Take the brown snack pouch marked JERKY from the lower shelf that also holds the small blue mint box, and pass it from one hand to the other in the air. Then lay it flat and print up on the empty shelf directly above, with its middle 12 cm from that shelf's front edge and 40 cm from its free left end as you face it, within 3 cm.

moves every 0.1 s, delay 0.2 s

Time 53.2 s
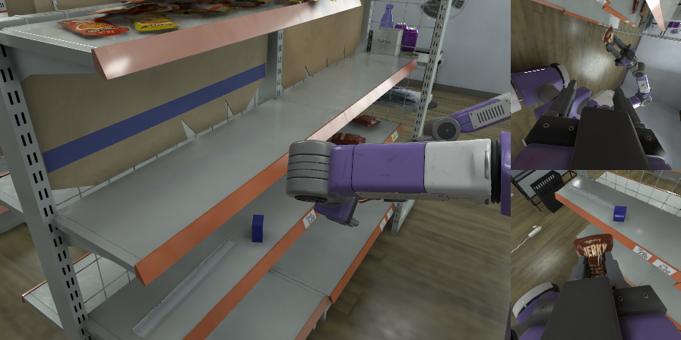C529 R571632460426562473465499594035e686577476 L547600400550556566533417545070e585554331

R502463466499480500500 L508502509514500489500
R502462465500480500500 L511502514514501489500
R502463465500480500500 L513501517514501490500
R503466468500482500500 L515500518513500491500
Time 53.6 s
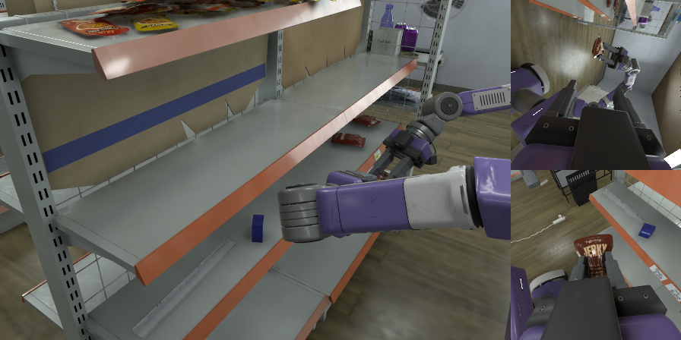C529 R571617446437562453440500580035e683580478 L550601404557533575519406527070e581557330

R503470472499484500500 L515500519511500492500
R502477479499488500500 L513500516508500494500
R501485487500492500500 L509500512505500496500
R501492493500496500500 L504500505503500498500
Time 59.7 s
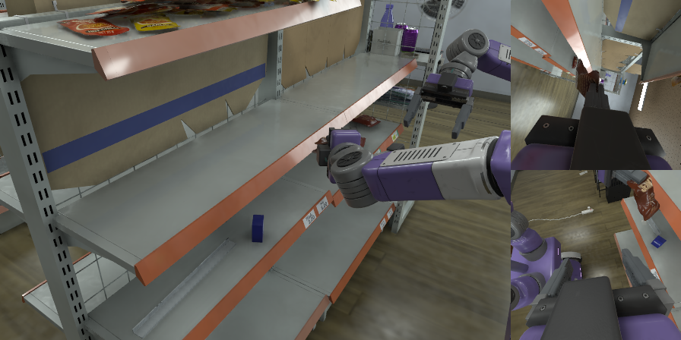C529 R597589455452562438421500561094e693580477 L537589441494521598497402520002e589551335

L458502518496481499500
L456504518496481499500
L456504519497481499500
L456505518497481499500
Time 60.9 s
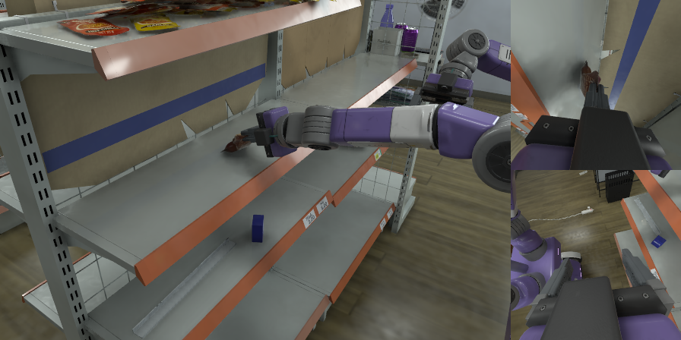C529 R597589455452562438421500561094e693580477 L494596458440542568472409531002e590564377

L501511499494499496500
L500506499
hold
hold
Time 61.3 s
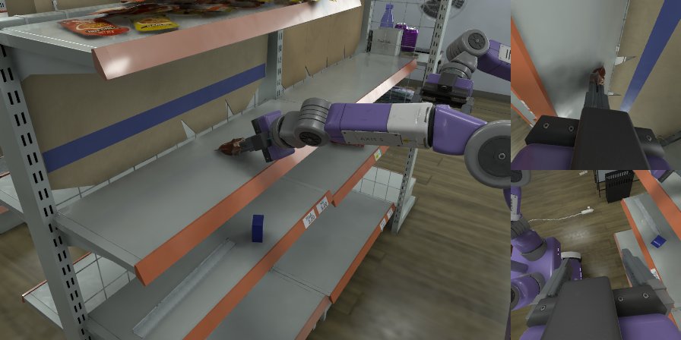C529 R597589455452562438421500561094e693580477 L494602458443553562464415539002e591567382

hold
hold
L500500500500500500540
L500500500500500500540
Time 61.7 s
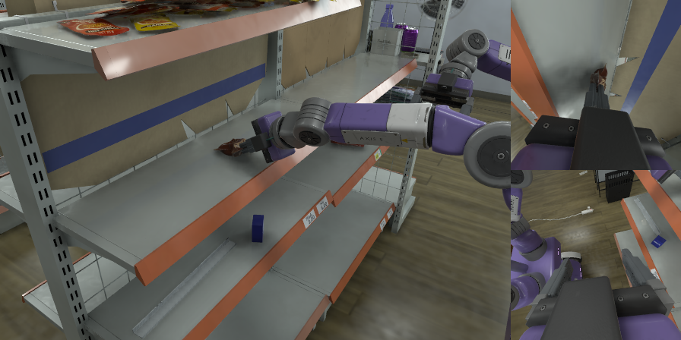C529 R597589455452562438421500561094e693580477 L494602458443553562464415539002e591567382

L500500500500500500540
L500500500500500500540
L500500500500500500540
L500500500500500500531
hold
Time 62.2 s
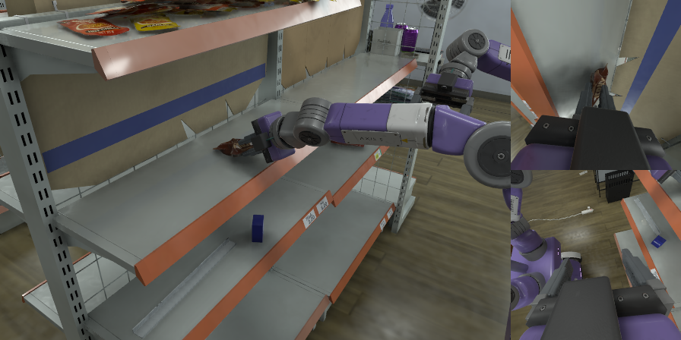C529 R597589455452562438421500561094e693580477 L494602458443553562464415539031e591567382

hold
hold
hold
hold
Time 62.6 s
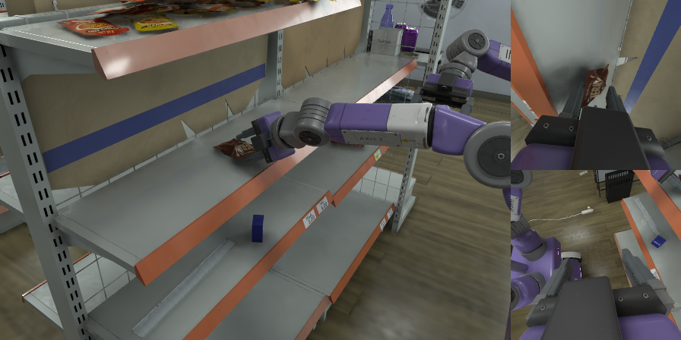C529 R597589455452562438421500561094e693580477 L494602458443553562464415539048e591567382

L504499495
L510499489500501500500
L516495482
L520493479500500500540
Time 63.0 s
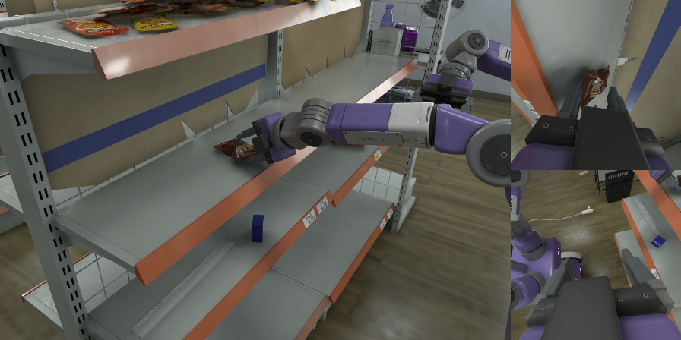C529 R597590455452562438421500561094e693580477 L496602456443553563465415540048e593564380

L520482478500500500540
L519470480500500499540
L516464482500500499536
L514466485
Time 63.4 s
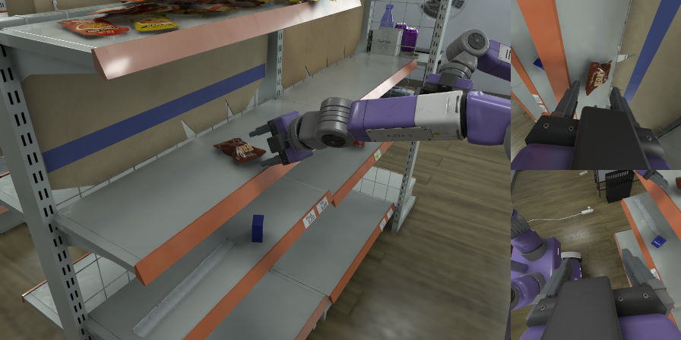C529 R597589455452562438421500561094e693580477 L504595447443553563465415539072e600554371

L510474489
L506482492
L503491496
L501496499
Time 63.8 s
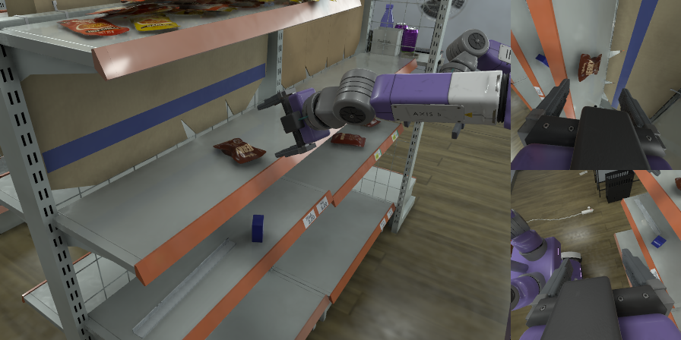C529 R597589455452562438421500561094e693580477 L509583442443553563464415539094e606549366

hold
hold
hold
hold
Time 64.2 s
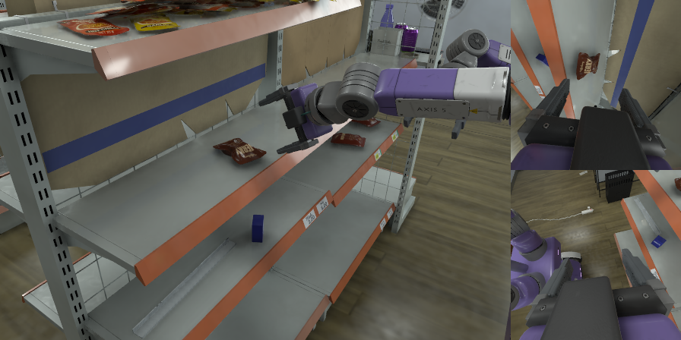C529 R597589455452562438421500561094e693580477 L509582441443553563464415539094e606549366

hold
hold
hold
hold
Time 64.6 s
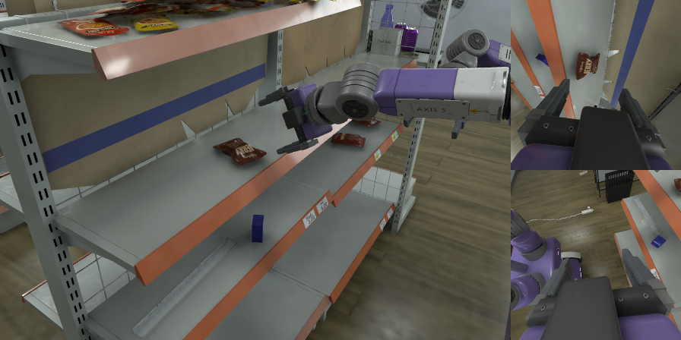C529 R597589455452562438421500561094e693580477 L509582442443553563464415539094e606549366

hold
hold
hold
hold
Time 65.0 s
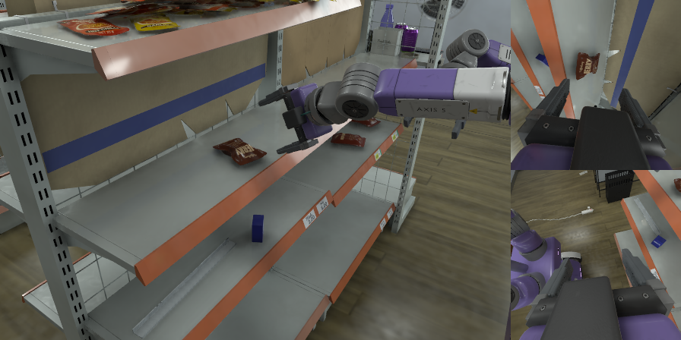C529 R597589455452562438421500561094e693580477 L509582442443553563464415539094e606549366

hold
hold
hold
hold
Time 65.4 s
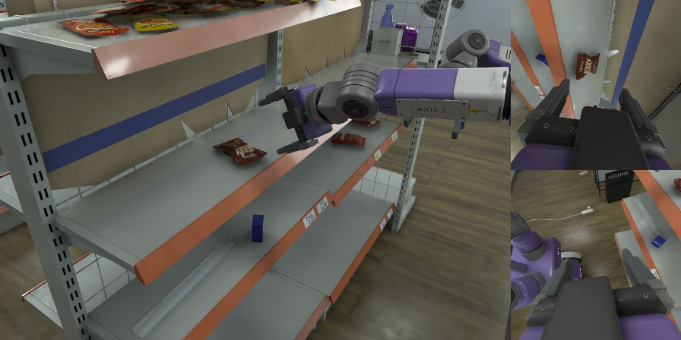C529 R597589455452562438421500561094e693580477 L509582442443553563464415539094e606549366

done
